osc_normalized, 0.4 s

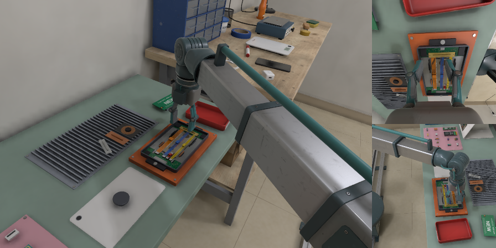R 703 -439 49, 1 0 -100, -100 0 -1, 52. Camera 403 129 509, 37 -72 -58, -85 -51 10

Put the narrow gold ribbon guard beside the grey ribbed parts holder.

[-0.041, -0.031, -0.096, 0.000, 0.000, 0.000, -0.07]
